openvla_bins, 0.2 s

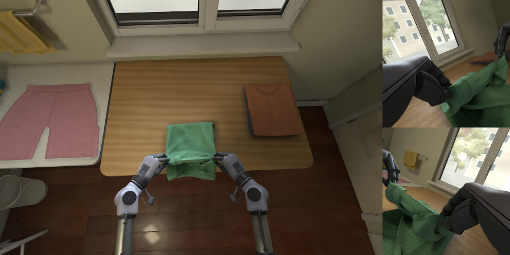R 110 149 766, -49 -6 87, -29 -93 -23, 0, tips 15 37 124, 21 52 126, 5 52 127, -11 48 122, -28 49 109. L -113 153 763, 46 -9 88, -25 94 22, 0, tips 15 -38 124, 21 -55 127, 5 -53 126, -11 -47 122, -28 -49 109. Base. Camera 909, 0 -36 -93

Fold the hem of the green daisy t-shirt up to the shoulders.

129 146 139 131 129 128 0 128 128 128 128 128 128 128 128 128 128 128 128 128 128 128 129 146 139 130 128 128 0 128 128 128 128 128 128 128 128 128 128 128 128 128 128 128 128 128 128
